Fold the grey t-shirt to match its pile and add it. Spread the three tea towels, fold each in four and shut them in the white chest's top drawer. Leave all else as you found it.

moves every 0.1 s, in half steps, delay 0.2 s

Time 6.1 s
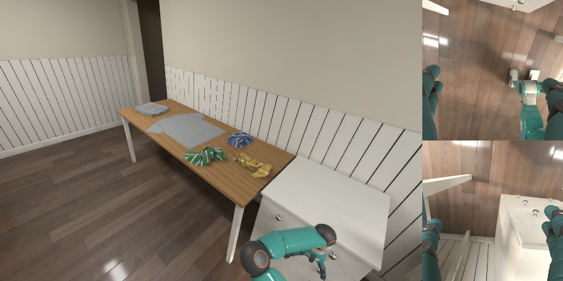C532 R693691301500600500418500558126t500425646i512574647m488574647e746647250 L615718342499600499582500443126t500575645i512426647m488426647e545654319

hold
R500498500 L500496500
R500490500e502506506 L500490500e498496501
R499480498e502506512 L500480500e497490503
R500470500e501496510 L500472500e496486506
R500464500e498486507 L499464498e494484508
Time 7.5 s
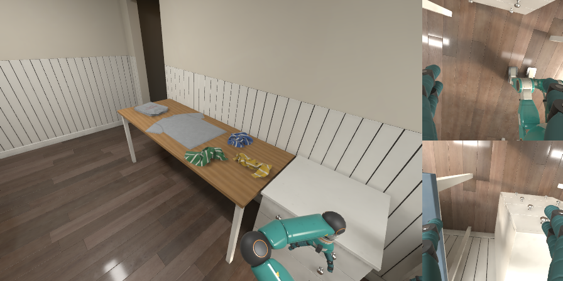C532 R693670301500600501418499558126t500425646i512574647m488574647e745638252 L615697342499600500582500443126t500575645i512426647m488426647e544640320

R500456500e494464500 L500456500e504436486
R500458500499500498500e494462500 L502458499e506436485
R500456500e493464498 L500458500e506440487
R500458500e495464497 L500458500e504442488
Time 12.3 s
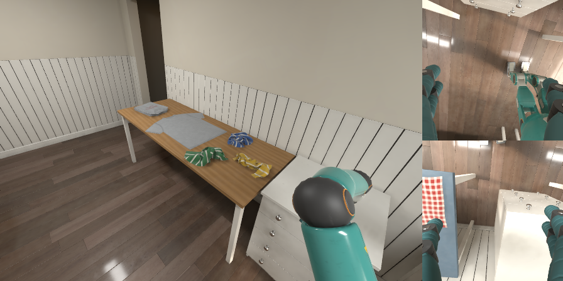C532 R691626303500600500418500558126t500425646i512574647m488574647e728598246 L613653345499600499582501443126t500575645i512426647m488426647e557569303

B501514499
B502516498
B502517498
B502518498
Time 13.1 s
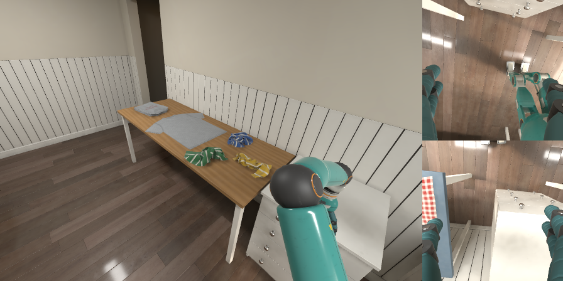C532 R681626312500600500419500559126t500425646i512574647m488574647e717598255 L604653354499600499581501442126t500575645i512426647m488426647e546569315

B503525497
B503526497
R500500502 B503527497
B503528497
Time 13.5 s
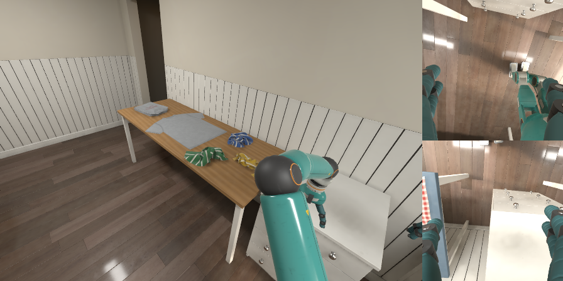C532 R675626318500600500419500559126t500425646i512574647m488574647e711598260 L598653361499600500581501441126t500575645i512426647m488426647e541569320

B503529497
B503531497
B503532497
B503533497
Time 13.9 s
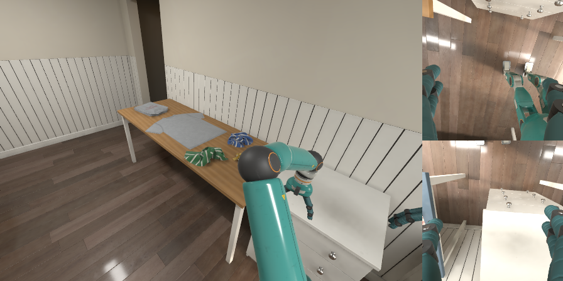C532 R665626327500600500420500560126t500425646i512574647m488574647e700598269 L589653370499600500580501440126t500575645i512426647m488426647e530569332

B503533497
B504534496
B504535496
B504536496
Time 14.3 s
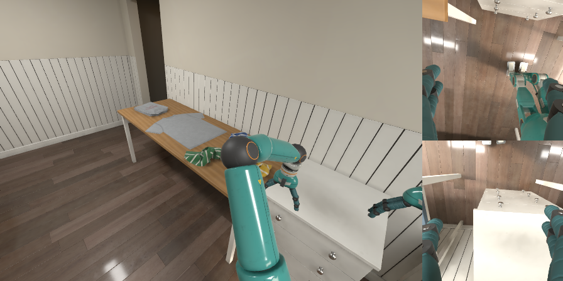C532 R655626336500600500421500561126t500425646i512574647m488574647e689598278 L579653380499600500580501440126t500575645i512426647m488426647e521569342

B504537497
B504538496
B503538496
B504538496
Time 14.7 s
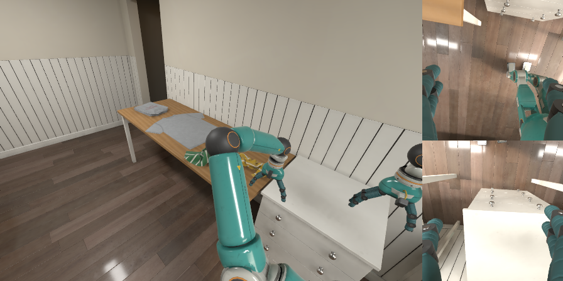C532 R645626346500600500421500562126t500425646i512574647m488574647e678598288 L569653391499600500579501439126t500575645i512426647m488426647e510569354

B504539496
B504540496
B504540496
B504540496
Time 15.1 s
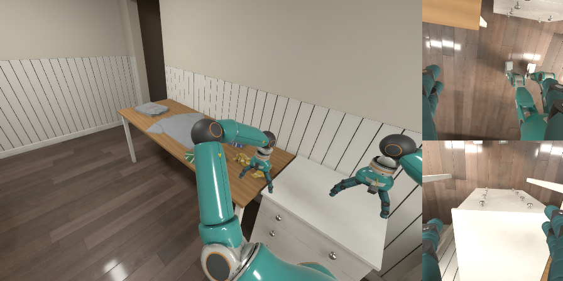C532 R635626356500600500422500563126t500425646i512574647m488574647e669598296 L560653401499600500578501438126t500575645i512426647m488426647e502569364

B504540496
B504541496
B505541496
B505541495
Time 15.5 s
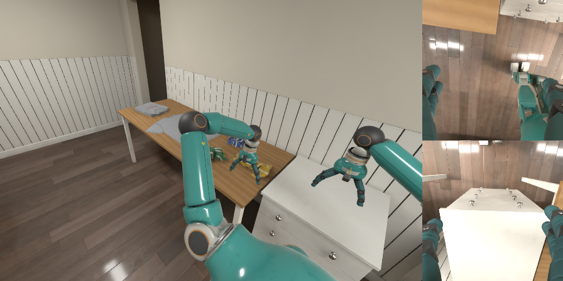C532 R622626369500600500423500564126t500425646i512574647m488574647e654598310 L548653415499600500577501437126t500575645i512426647m488426647e487569380

B504541495
B504541496
B504541496
B504542496
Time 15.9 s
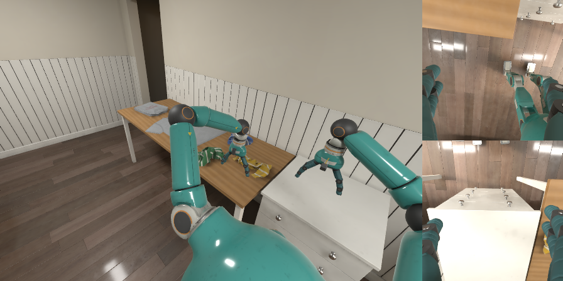C532 R611626381500600500424500565126t500425646i512574647m488574647e642598321 L537653429499600499577501436126t500575645i512426647m488426647e476569394

B504541496
L500500500 B504541496
B504541496
B505540496
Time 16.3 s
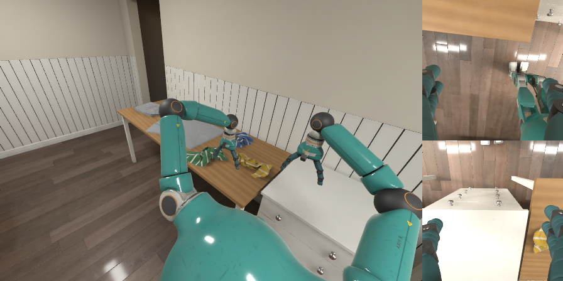C532 R599626393500600500425500566126t500425646i512574647m488574647e629598333 L526653442499600500576500435126t500575645i512426647m488426647e465569408

B505540496
B504540495
B504539495
B504538496
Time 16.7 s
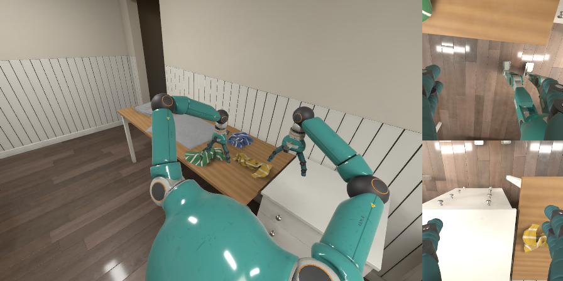C532 R588626405500600500425500567126t500425646i512574647m488574647e618598345 L516653454499600500575501434126t500575645i512426647m488426647e454569421

B504538497
B504537496
B504537496
B503536496
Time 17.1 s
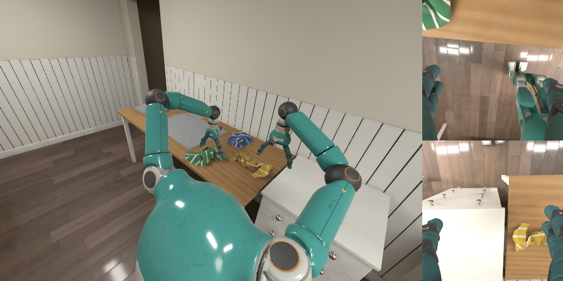C532 R578626416500600500426500567126t500425646i512574647m488574647e607598356 L506653467499600500574501433126t500575645i512426647m488426647e444569434

B503535497
B503534497
B504533496
B504533496
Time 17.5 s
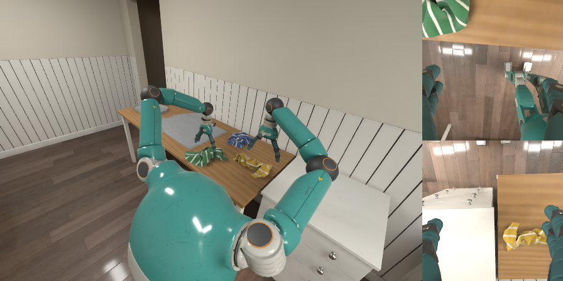C532 R569626426500600500427500568126t500425646i512574647m488574647e599598363 L498653477499600500573500432126t500575645i512426647m488426647e437569443

B503532497
B503531497
B503529497
B503528497
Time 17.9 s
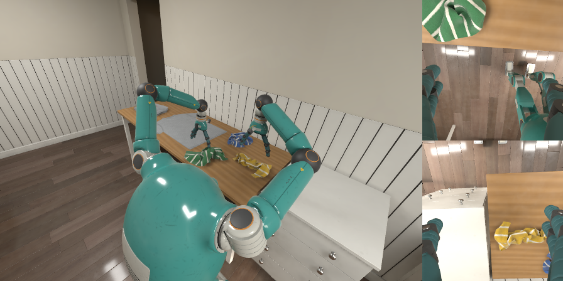C532 R561626436500600500428500569126t500425646i512574647m488574647e590598373 L490653488499600500573501431126t500575645i512426647m488426647e429569455

B503527497
B503526497
B502525498
B502523498
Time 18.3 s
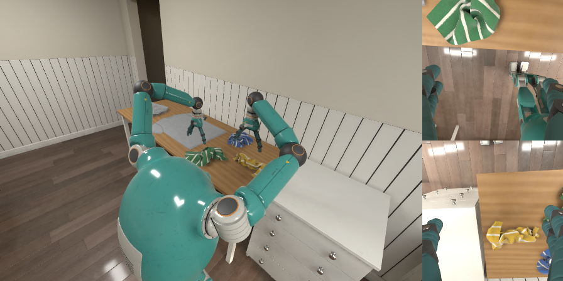C532 R553626446500600500428500570126t500425646i512574647m488574647e580598384 L482653498499600500572501431126t500575645i512426647m488426647e420569467

B502522498
B502521498
B502520498
B502518498
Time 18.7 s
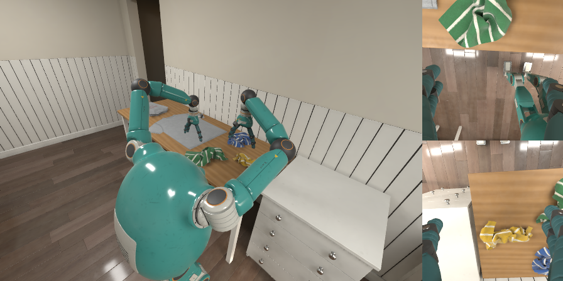C532 R547626453500600500429500570126t500425646i512574647m488574647e574598391 L476653506499600500572501430126t500575645i512426647m488426647e414569475

B502517498
B502516498
B501514498
B501512499
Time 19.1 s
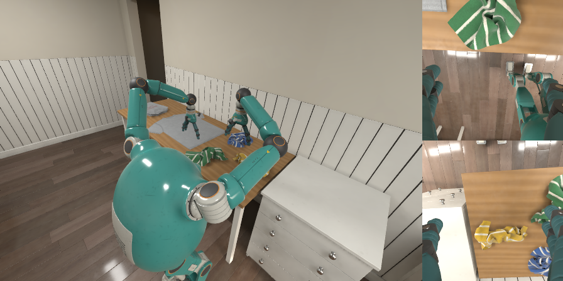C532 R542626459500600500429500571126t500425646i512574647m488574647e569598396 L472653512499600500571501430126t500575645i512426647m488426647e410569481

B501511499
B501510499
B501508499
B501507499
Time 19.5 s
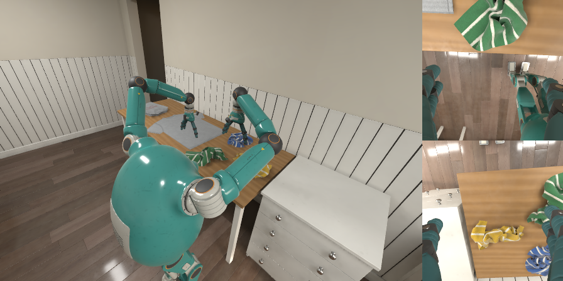C532 R539626462500600500429500571126t500425646i512574647m488574647e566598399 L470653516499600500571501430126t500575645i512426647m488426647e408569484

B501505500
B500504500
hold
hold
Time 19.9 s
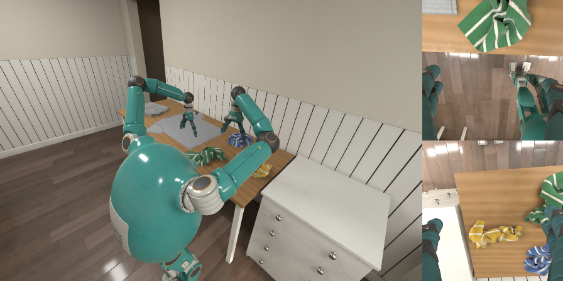C532 R537626464500600500430500571126t500425646i512574647m488574647e564598401 L468653518499600500571500429126t500575645i512426647m488426647e406569487

B500501500
B500502500
B501504500
B501506500
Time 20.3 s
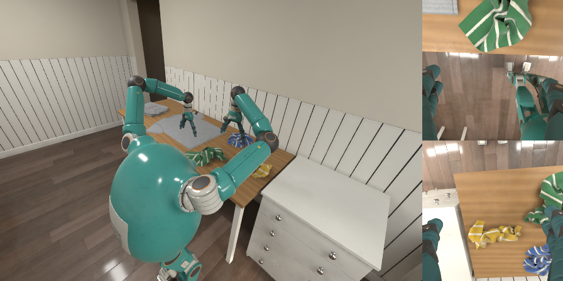C532 R537626464500600500430500571126t500425646i512574647m488574647e564598401 L468653518499600500571501429126t500575645i512426647m488426647e405569487

B500507500
B500508500
B500510500
B500511500
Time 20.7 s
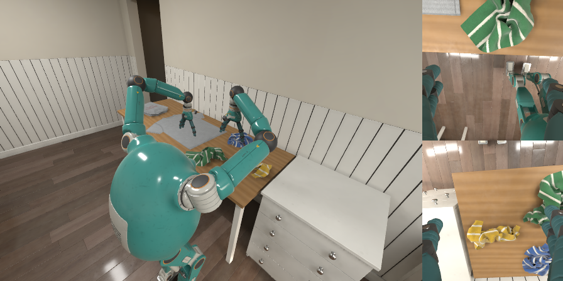C532 R536626466500600500430500571126t500425646i512574647m488574647e563598403 L466653520499600500571501429126t500575645i512426647m488426647e404569489

B501513500
B501514500
B501515500
B500517500
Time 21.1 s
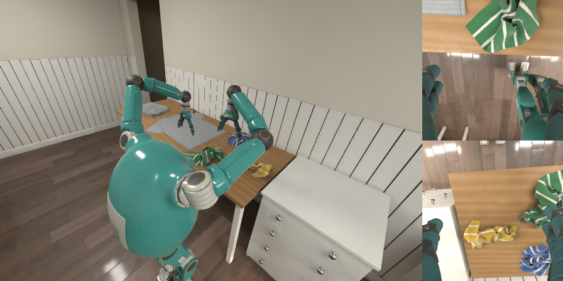C532 R532626470500600500430500571126t500425646i512574647m488574647e559598406 L463653524499600500571501429126t500575645i512426647m488426647e401569493

B500518500
B501519499
B501521500
B501522500
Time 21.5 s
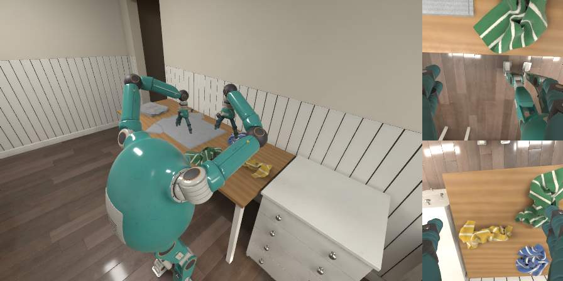C532 R527626476500600500430500571126t500425646i512574647m488574647e553598413 L457653530499600500571501429126t500575645i512426647m488426647e394569500

B501523500
B501524500
B501526500
B501527500
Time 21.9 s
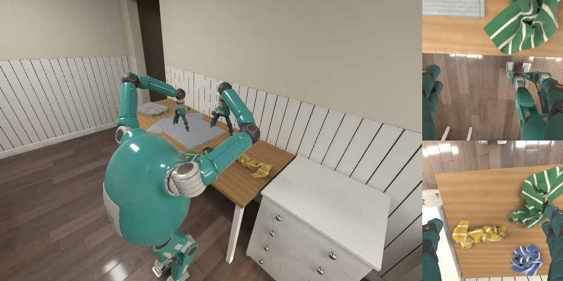C532 R521626482500600500430500571126t500425646i512574647m488574647e548598419 L452653536499600500571501429126t500575645i512426647m488426647e390569505

B501528500
B501529500
B501530499
B502531499
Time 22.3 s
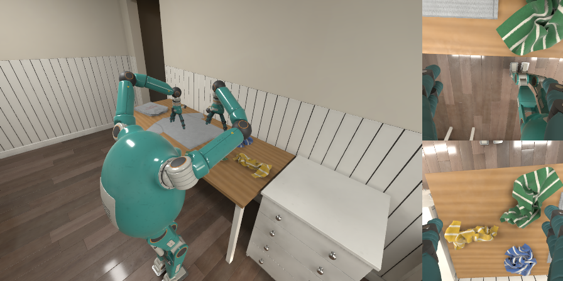C532 R513626491500600500430500571126t500425646i512574647m488574647e540598427 L444653544499600500571501429126t500575645i512426647m488426647e382569513

B502532500
B501533500
B501534500
B501535500
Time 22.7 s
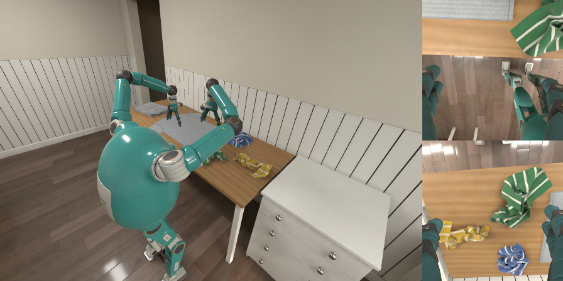C532 R503626502500600500430500571126t500425646i512574647m488574647e529598440 L434653556499600500571501429126t500575645i512426647m488426647e370569526

B502536500
B502536500
B501537500
B501538500
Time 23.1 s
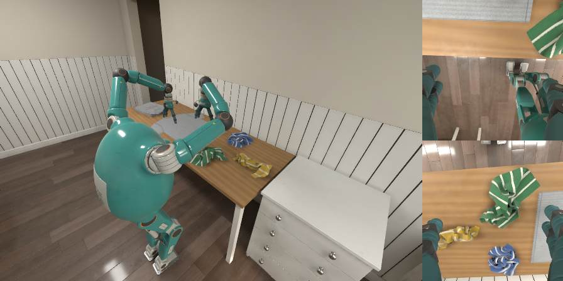C532 R493626513500600500430500571126t500425646i512574647m488574647e518598451 L423653567499600500571501429126t500575645i512426647m488426647e360569538

B502538500
B502539500
B501539500
B501539499
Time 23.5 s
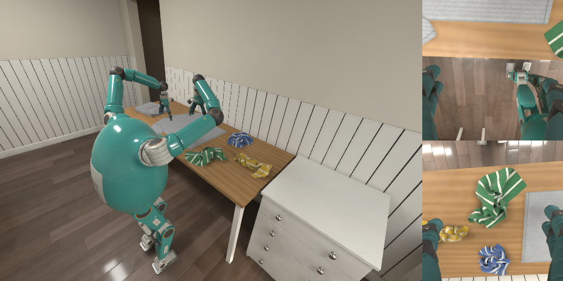C532 R482626525500600500430500571126t500425646i512574647m488574647e507598463 L412653579499600500571501429126t500575645i512426647m488426647e349569550

B502540499
B502540500
B502541500
B502541500
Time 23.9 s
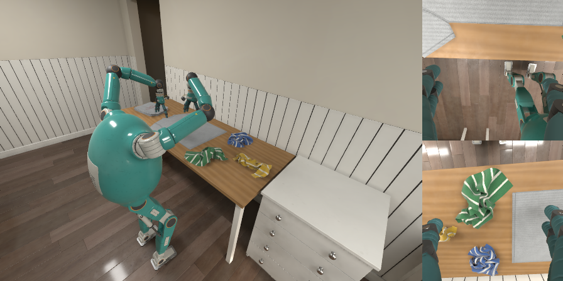C532 R470626538500600500430500571126t500425646i512574647m488574647e495598476 L401653592499600500570501429126t500575645i512426647m488426647e337569563

B501541500
B501541500
B502541500
B502542500
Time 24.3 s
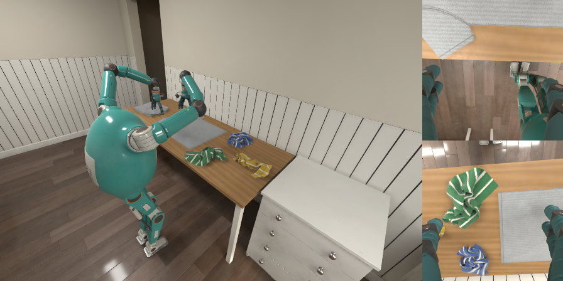C532 R458626551500600500430500571126t500425646i512574647m488574647e483598489 L389653605499600500571501429126t500575645i512426647m488426647e325569576

B502542500
B502541500
B501541500
B501541499
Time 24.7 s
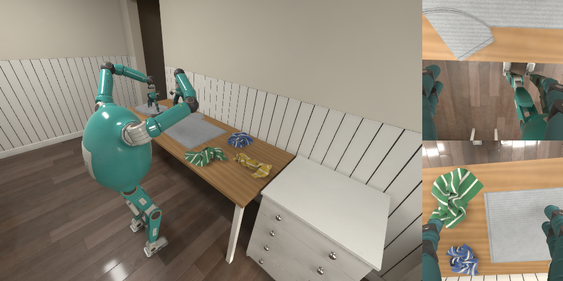C532 R448626563500600500430500571126t500425646i512574647m488574647e474598499 L378653617499600500570501429126t500575645i512426647m488426647e316569586

B502540499
B502540500
B502540500
B501540500
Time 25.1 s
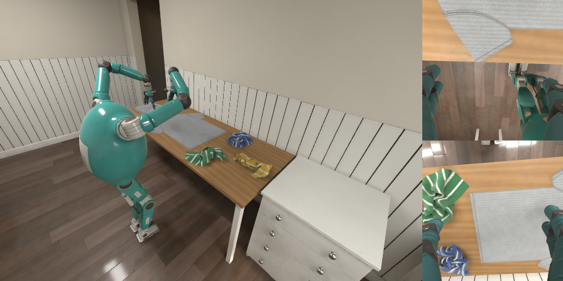C532 R434626577500600500430500571126t500425646i512574647m488574647e459598516 L365653632499600500570501429126t500575645i512426647m488426647e301569603

B501539500
B502539500
B502539500
B501538500
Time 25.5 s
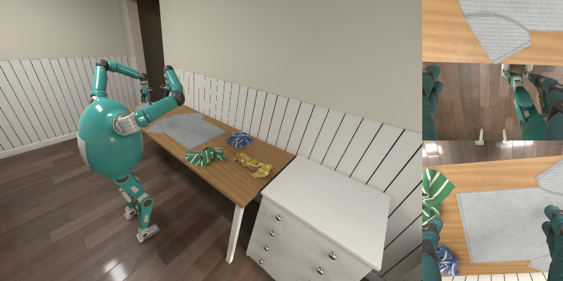C532 R424626589500600500430500571126t500425646i512574647m488574647e451598525 L355653643499600500570501429126t500575645i512426647m488426647e292569612

B501537500
B502536500
B502535500
B501535499
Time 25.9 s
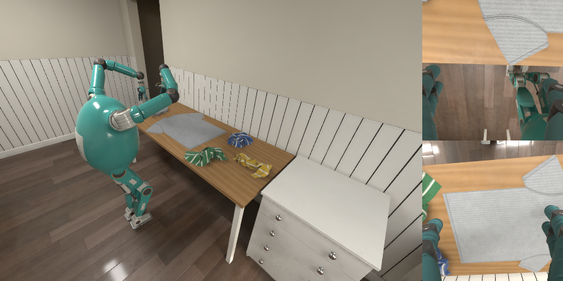C532 R411626603500600500430500571126t500425646i512574647m488574647e437598540 L342653657499600500570501429126t500575645i512426647m488426647e279569628

B501534499
B501533500
B501532500
B502532500
